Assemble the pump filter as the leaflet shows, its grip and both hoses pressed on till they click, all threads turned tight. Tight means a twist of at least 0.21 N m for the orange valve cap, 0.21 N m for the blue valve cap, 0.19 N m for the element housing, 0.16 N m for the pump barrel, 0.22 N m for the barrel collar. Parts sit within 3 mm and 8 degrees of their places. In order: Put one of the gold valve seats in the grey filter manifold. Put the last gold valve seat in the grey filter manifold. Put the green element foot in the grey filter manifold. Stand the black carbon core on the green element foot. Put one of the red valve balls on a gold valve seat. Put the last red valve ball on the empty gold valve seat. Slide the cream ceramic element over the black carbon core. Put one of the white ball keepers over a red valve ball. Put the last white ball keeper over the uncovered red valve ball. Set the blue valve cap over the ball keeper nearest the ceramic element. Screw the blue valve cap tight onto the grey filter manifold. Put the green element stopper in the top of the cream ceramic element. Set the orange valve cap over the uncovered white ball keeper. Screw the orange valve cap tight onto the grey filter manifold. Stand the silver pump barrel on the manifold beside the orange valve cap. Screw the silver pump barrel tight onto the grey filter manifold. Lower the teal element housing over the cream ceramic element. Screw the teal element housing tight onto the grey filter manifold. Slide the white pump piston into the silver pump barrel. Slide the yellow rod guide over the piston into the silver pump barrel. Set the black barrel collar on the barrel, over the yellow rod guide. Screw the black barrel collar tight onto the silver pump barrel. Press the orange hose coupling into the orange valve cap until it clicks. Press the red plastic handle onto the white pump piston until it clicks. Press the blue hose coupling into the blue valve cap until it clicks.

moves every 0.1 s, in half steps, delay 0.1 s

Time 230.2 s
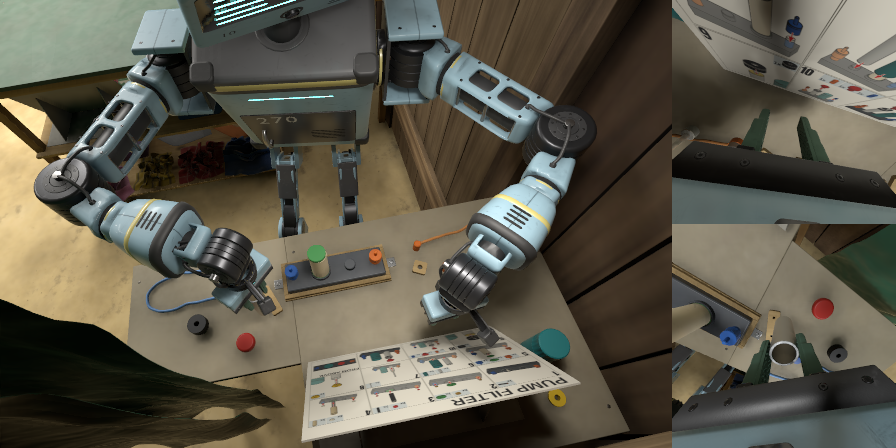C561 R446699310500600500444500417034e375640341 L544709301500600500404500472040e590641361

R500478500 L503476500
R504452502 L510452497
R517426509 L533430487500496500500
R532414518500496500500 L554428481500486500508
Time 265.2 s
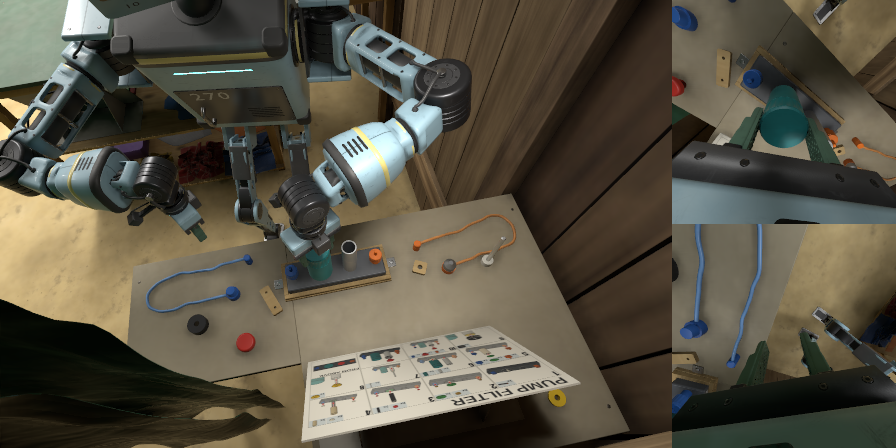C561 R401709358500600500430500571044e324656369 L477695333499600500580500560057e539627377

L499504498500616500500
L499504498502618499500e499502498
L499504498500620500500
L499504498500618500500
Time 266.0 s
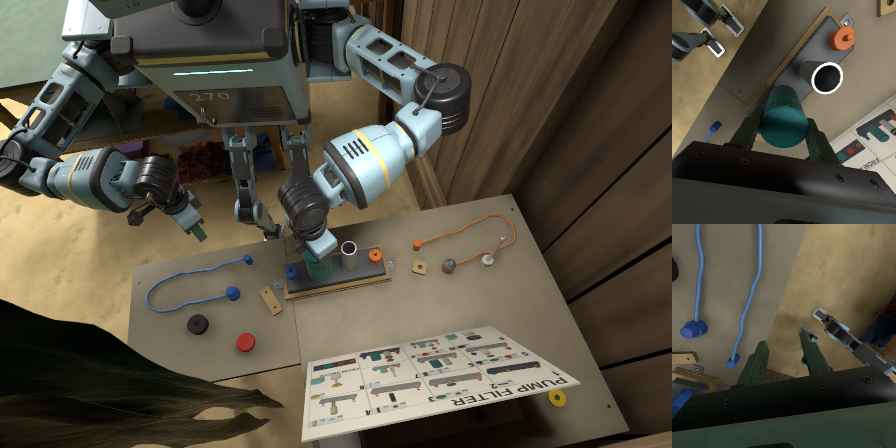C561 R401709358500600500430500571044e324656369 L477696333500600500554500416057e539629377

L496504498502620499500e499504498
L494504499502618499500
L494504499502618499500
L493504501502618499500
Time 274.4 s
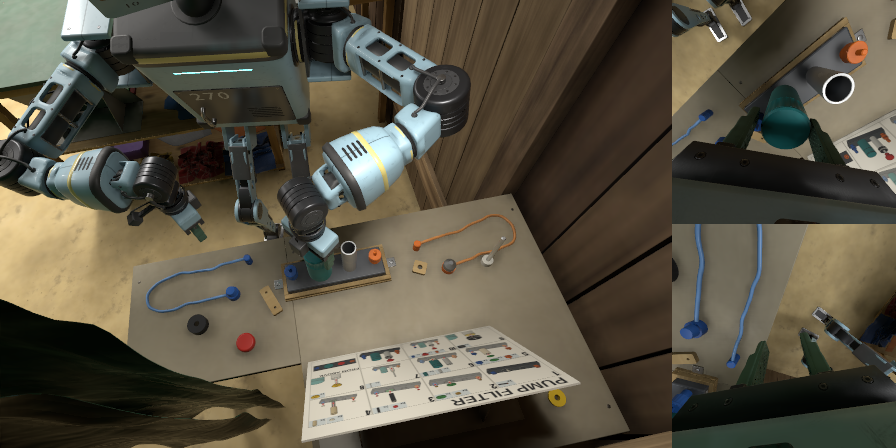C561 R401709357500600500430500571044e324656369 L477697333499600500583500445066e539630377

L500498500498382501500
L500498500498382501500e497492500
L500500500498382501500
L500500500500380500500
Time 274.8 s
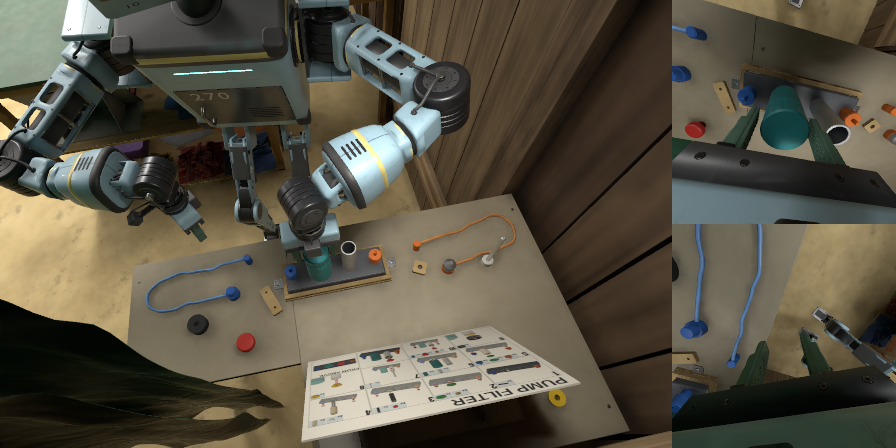C561 R401709357500600500430501571044e324656369 L477697333499600500595501530066e539628377

L500502500500380500500e496492498
L500500500498382501500
L500500500498382501500
L500500500498390501482
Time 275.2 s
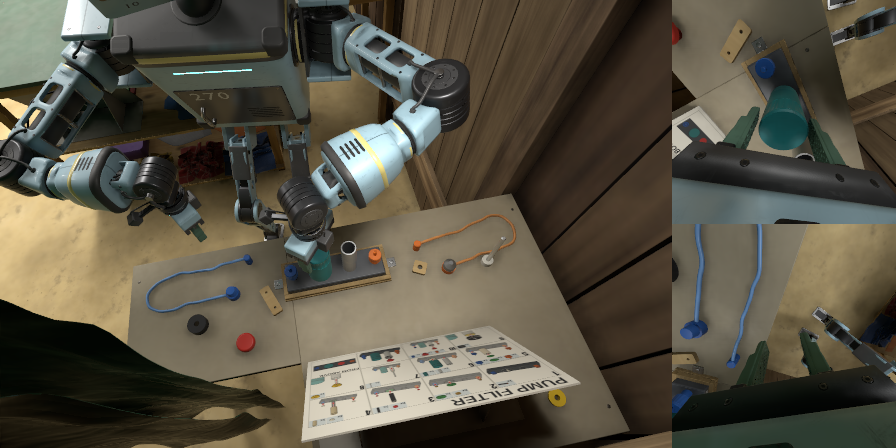C561 R401709357500600500430500571044e324656369 L477697333500600500537500593066e538627377

L500500500500432500500e496494498
L500500500500484500500
L501500502502546499500
L501500502502594499500
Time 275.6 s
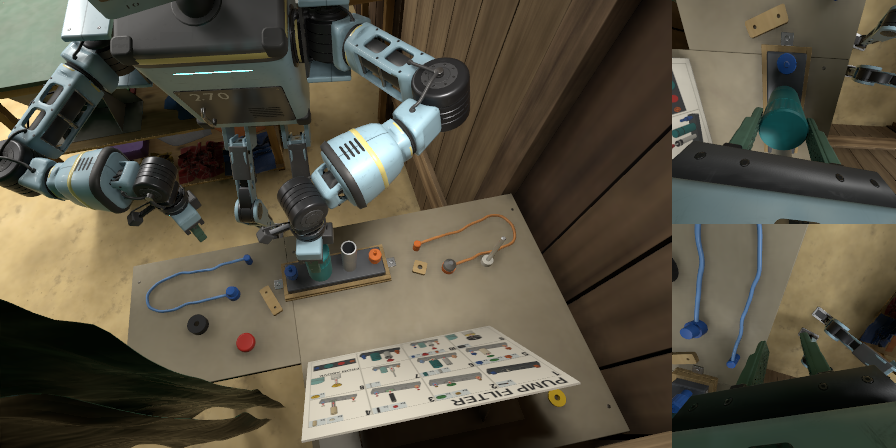C561 R401709357500600500430500571044e324656369 L477697333500600500503500600057e538626377

L501500502502616499500e499504498
L500500500502620499500
L500500500502618499500
L500500500500618497500e499504498
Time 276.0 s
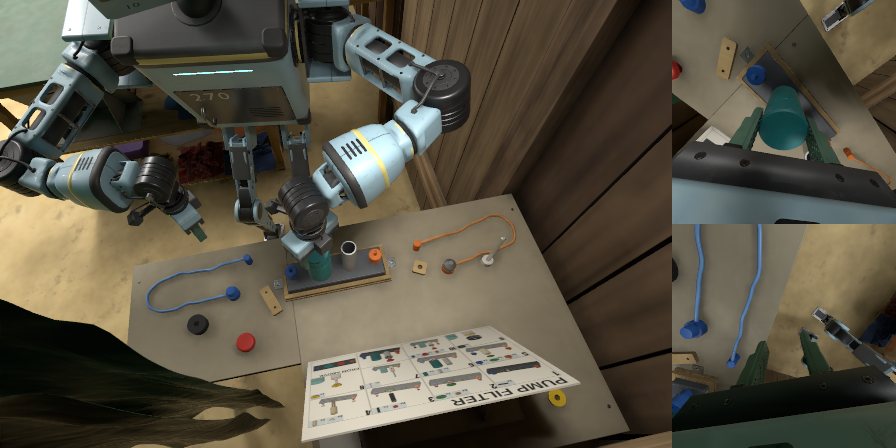C561 R401709358500600500430500571044e324656369 L477697333499600500577501564057e539628377

L500500500502618496500
L499500498502620496500
L497500500502620496500e494502495
L497502500500618497500
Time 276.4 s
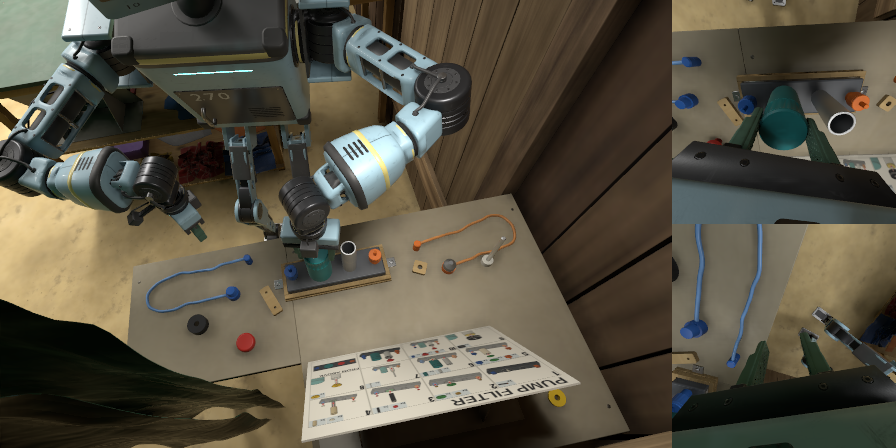C561 R401709358500600500430500571044e324656368 L477697333499600500598501481057e539629377

L497502500500618497500
L497502500500620497500e495498496
L497502500500620497500
L496502501500620497500
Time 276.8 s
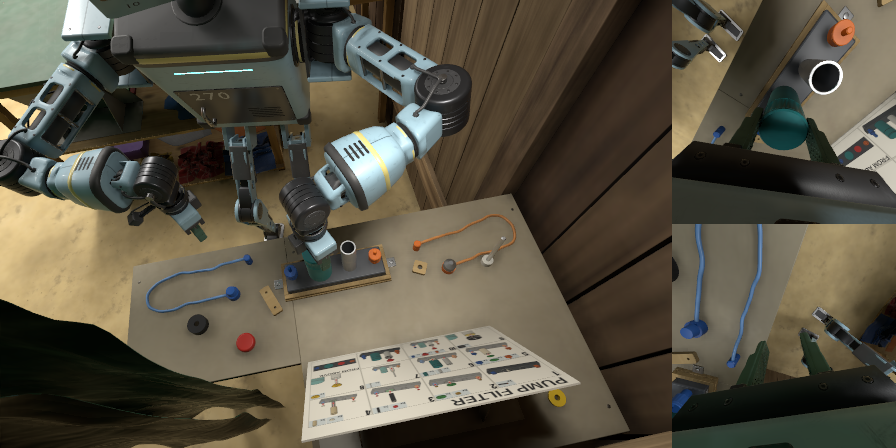C561 R401709357500600500430500571044e324656369 L477697333499600501547501412057e539630377

L496502501500620497500
L496502501500618497500
L496502501500618497500e499500498
L496502501502620499500
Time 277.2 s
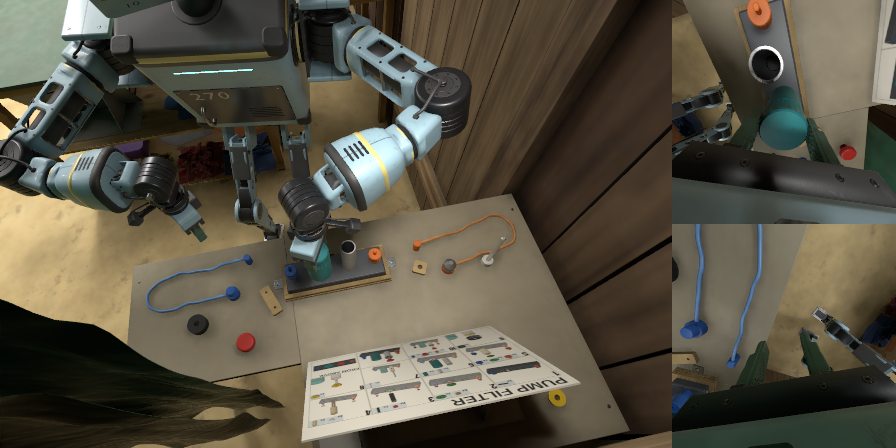C561 R401709357500600500430500571044e324656369 L477697333500600500462500407057e539631377

L496502501502620499500
L494502502502620499500e495498496
L494502502502620499500
L495502504502620499500
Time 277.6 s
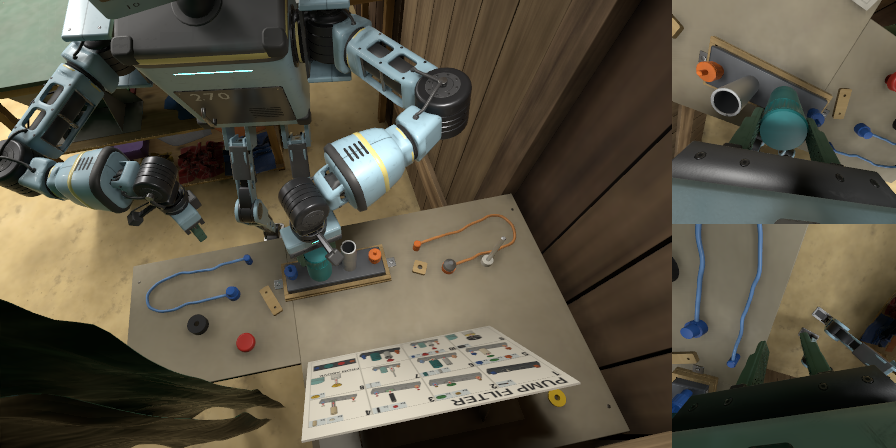C561 R401709357500600500430500571044e324656369 L477697333500600500404500471057e539631377

L497502502503620498500
L497502502503612498500
L497502502502570499500
hold
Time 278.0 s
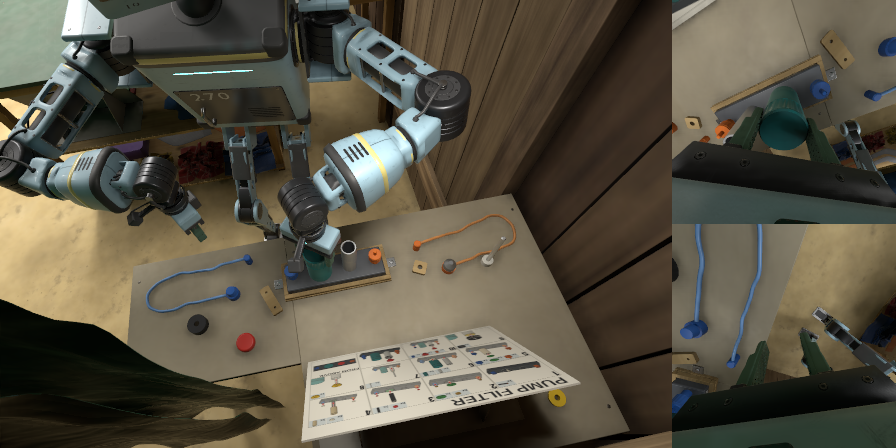C561 R401709357500600500430500571044e324656369 L477697333500600499414500551057e539633377

hold
hold
L500500503502500499510
L500500503502490499509
L500500503500448500500e496492498
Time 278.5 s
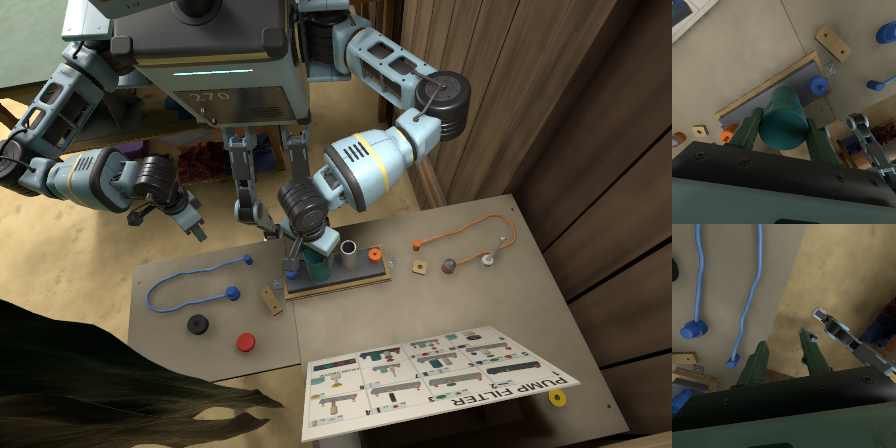C561 R401709357500600500430500571044e324656369 L477697333500600500416500555058e539633377

L498500501500404500500
L500500500498384501500
L500502500498382501500e500496500
L500500500498382501500
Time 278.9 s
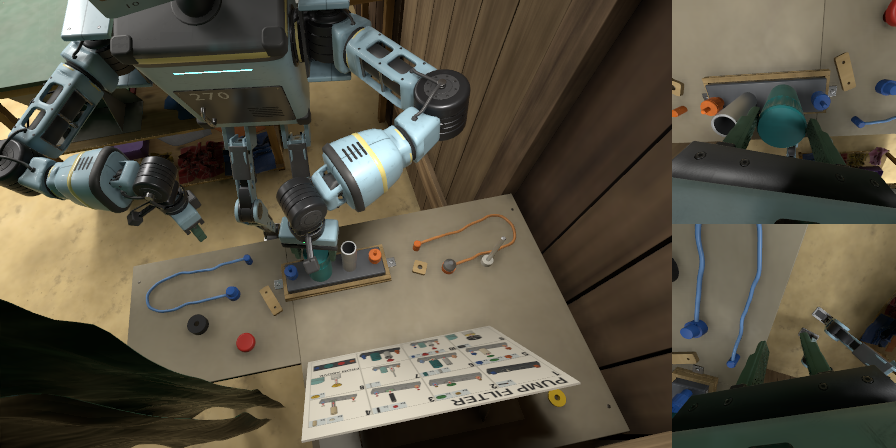C561 R401709358500600500430500571044e324656369 L477698333500600500400500499066e539632377

L500500500500382500500
L500500500500380500500e496492498
L500500500498380501500
L500498500498382501500
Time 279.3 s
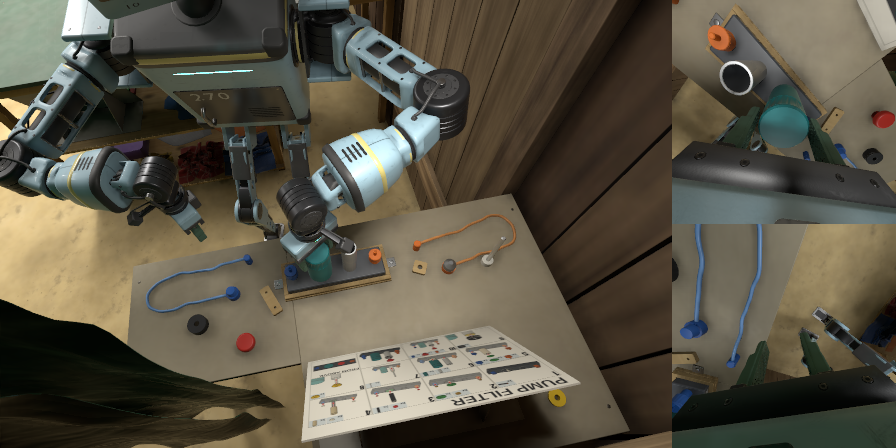C561 R401709358500600500430500571044e324656369 L477698333500600501438501422066e539631376

L501500502498380501500
L500500500498380501500e501494502
L500500500498380501500
L500500500500382500500
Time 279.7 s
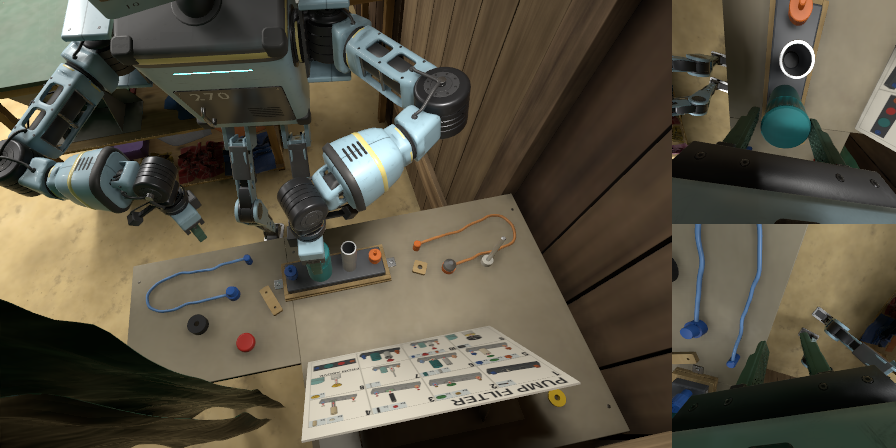C561 R401709358500600500430500571044e324656369 L477698333500600500522500402066e539630377

L500502500500382500500e496494498
L500500500497382500500
L500498500497380500500
L500500500498380501500e501494502
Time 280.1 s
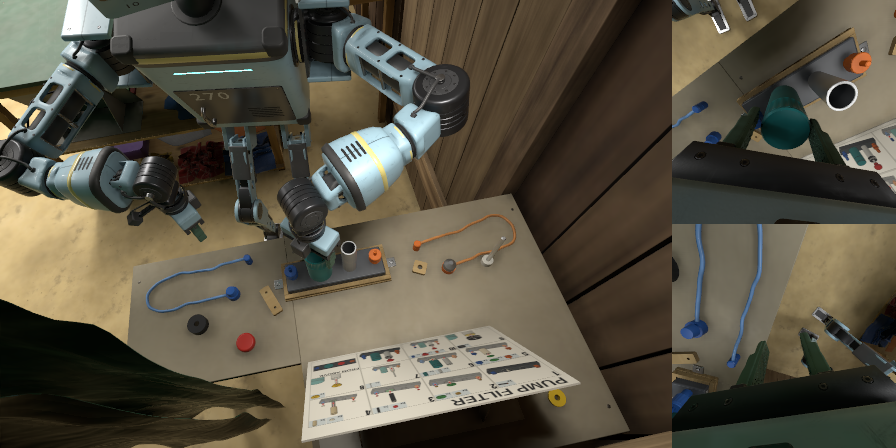C561 R401709357500600500430501571044e324656369 L477697333500600500589500455066e538629377

L500500500498382501500
L500500500498382501500
L500500500498380501500e497490500
L500500500500380500500
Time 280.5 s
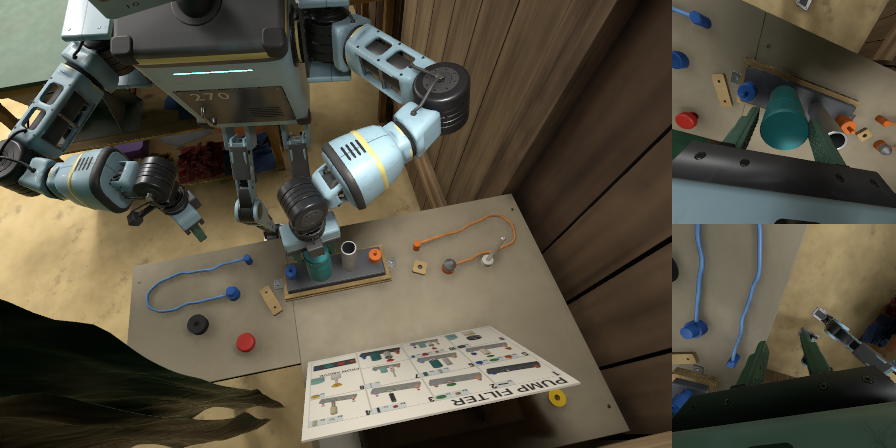C561 R401709358500600500430500571044e324656369 L477697333500600500591500541066e539629377

L499500498498382501500
L500500500498382501500
L500500500498390501487e497490500
L500500500500430500500
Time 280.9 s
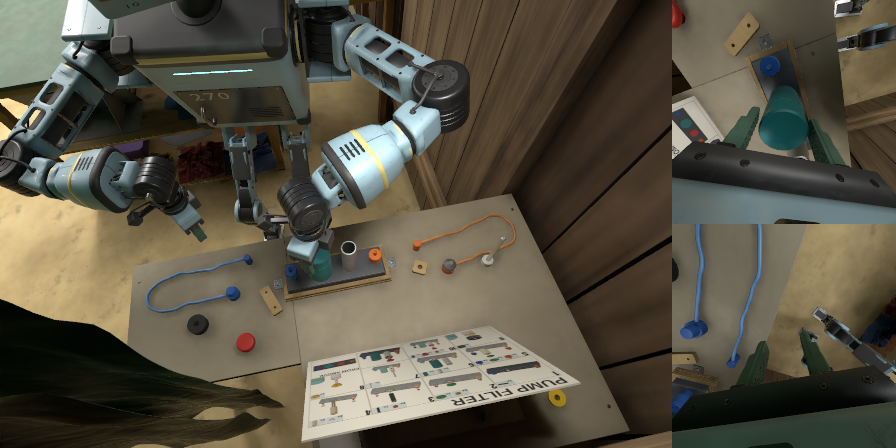C561 R401709357500600500430500571044e324656369 L477698333500600500525501597066e538627377

L500500500500484500500
L501500502502544499500
L501500502502588499500
L501500502502606499495
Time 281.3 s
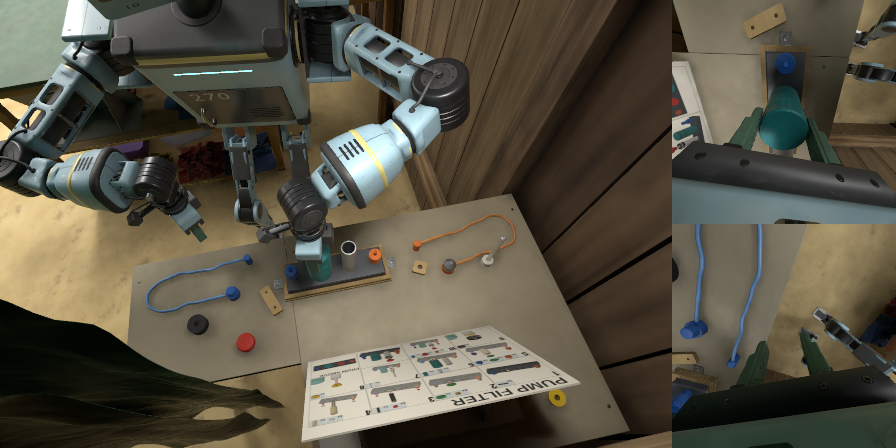C561 R401709357500600500430500571044e324656369 L477698333500600500509500600058e538626377

L500500500502608499500
L500500500502608499500e500500500
L500500500502610499500
L498500501503610498500
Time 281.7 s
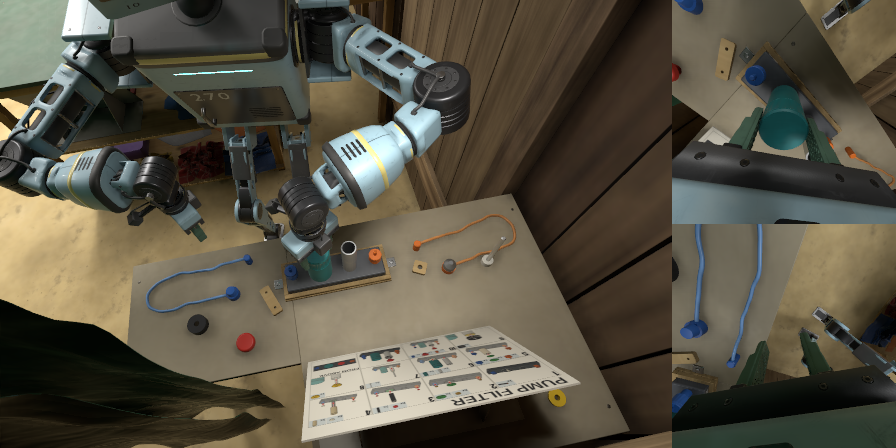C561 R401709358500600500430500571044e324656369 L477698333499600499578501563057e539628377

L498500501503610498500
L499500498503610498500e494502495
L497500500500610497500
L497500500500610497500
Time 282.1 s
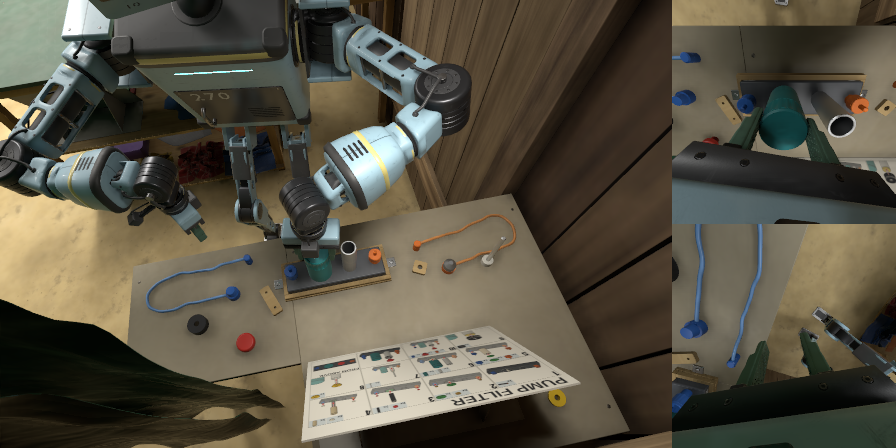C561 R401709358500600500430500571044e324656369 L477698333499600500599501486058e539629377

L497502500500610497500
L497502500500610497500e494502495
L494502499500610497500
L494502499500610497500
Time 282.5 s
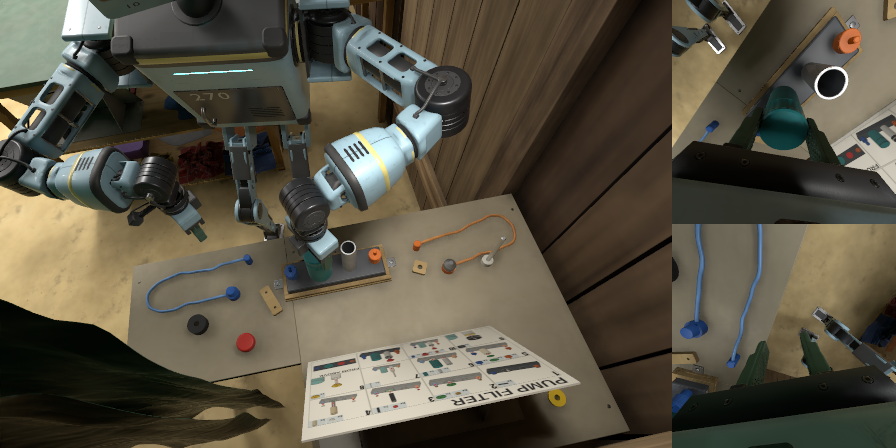C561 R401709358500600500430500571044e324656369 L477698333499600500558501418057e539630377

L494502499502610499500e499502498
L494502502502612499500
L494500502500612500500
L492500503502610499500e500500500
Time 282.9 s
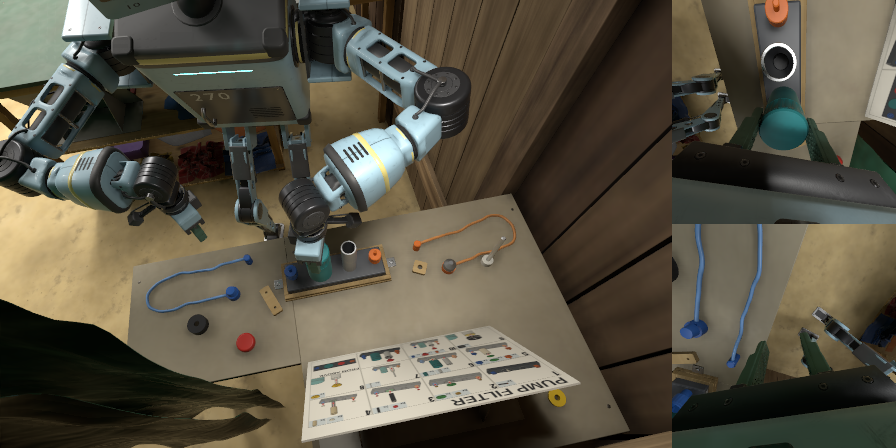C561 R401709358500600500430500571044e324656369 L478698333500600500479500402057e539631377

L492500503502606499500e495498496
L492500503503594500500e495498496
L495500504504580499500
L497500502502572499506
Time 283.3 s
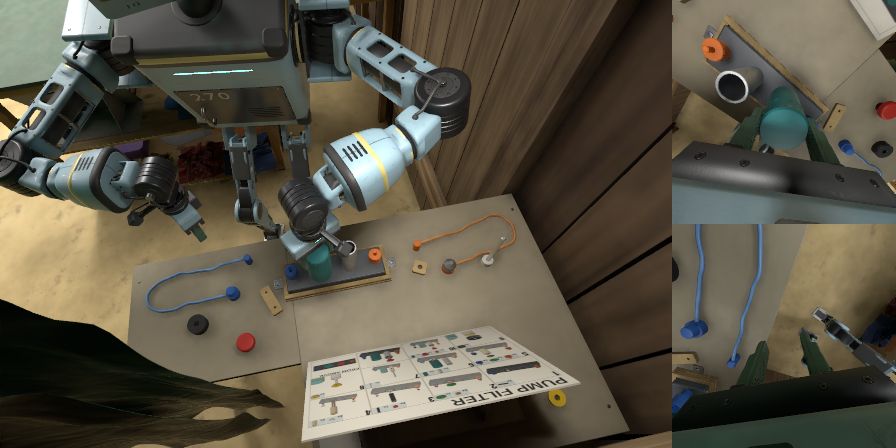C561 R401709357500600500430500571044e324656369 L477698333500600499417500444057e539631377

L497500502502572499500
L496500501503574498500
L496502498502568499500
L496504498502544499500
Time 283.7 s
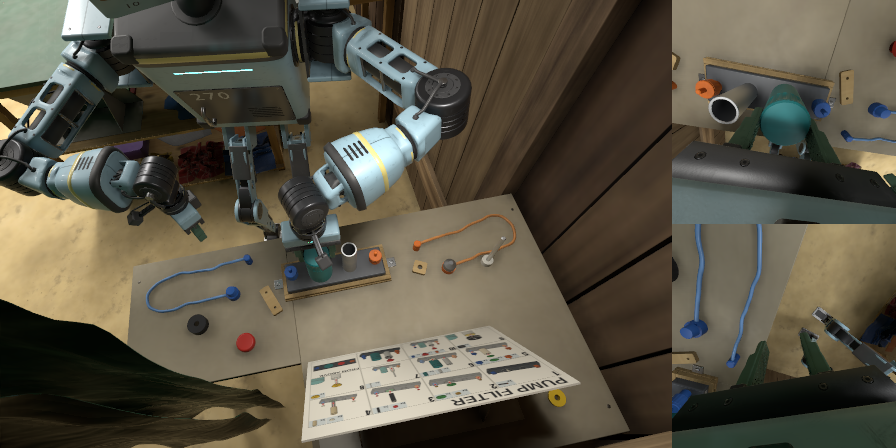C561 R401709358500600500430501571044e324656369 L477698334500600500400500493058e539632377

hold
L493504498
hold
L499500498500500500500
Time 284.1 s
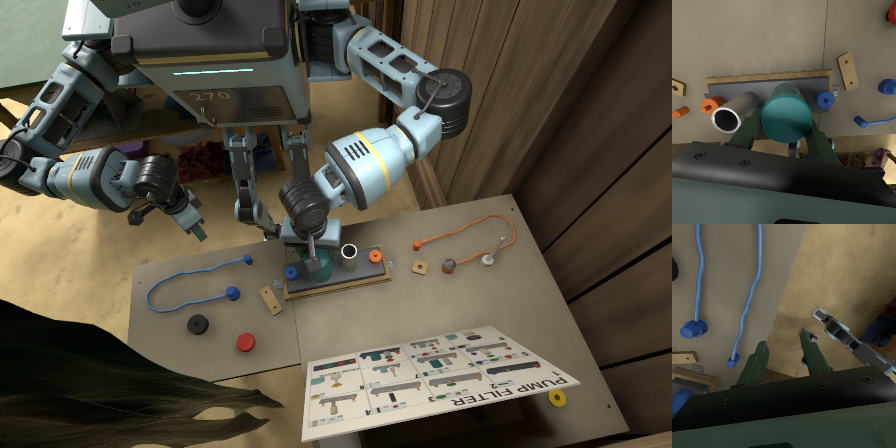C561 R401709358500600500430500571044e324656369 L478698334500600500401500510058e540632377

hold
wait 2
L500500500500500500500
hold
hold
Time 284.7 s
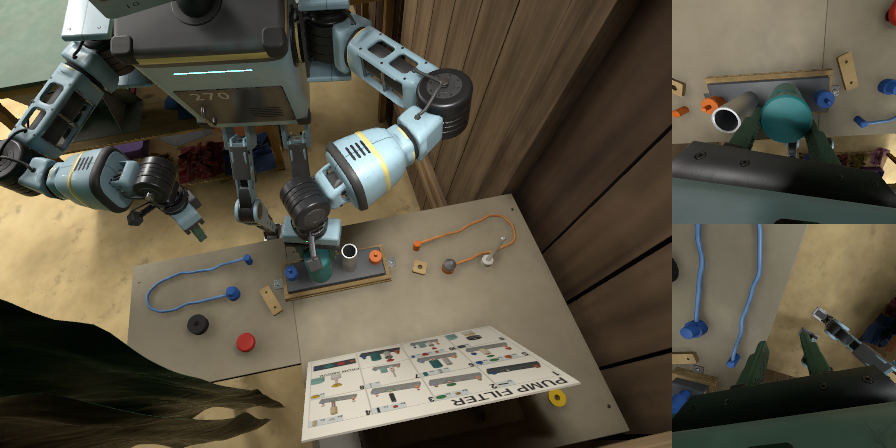C561 R401709358500600500430500571044e324656369 L478698334500600500401500510058e540632377

hold
L499500498500500500510
L496502498500502500500
L490504497
L492502499502502499500
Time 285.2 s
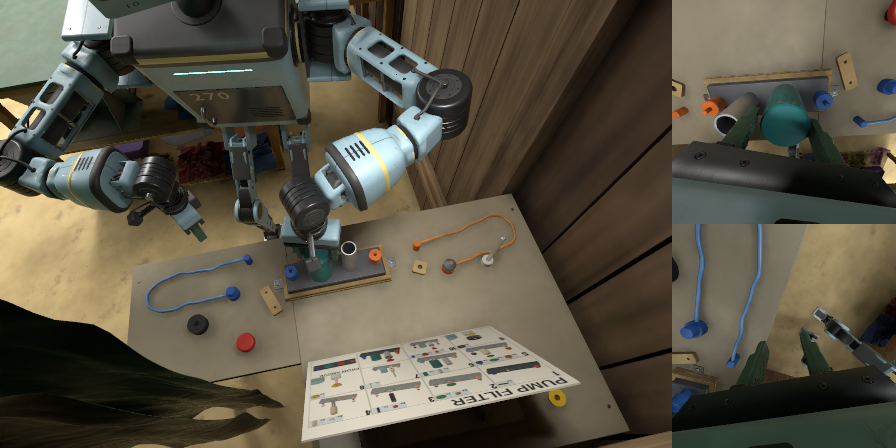C561 R401709358500600500430500571044e324656369 L477698333500600499401500511068e540633377

L497500500
hold
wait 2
L500498500
L500482500
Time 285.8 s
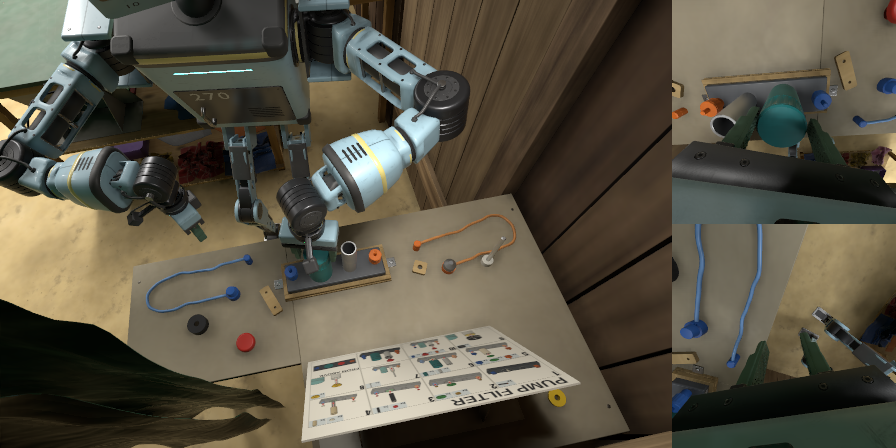C561 R401709358500600500430500571044e324656369 L477698333500600500401500511068e539633376

L500460500
L504432499
L514410502
L545408503
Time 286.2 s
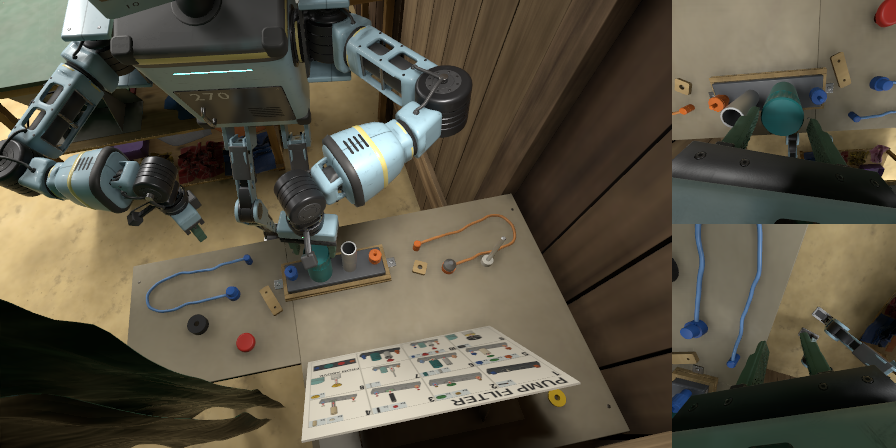C561 R401709357500600500430500571044e324656369 L477690333500600500401500512068e539629377

L579426504500496500492e544472544
L606456506500480500500e554488557
L619482507500466500487e560504565
L623504506500464500500e556514566
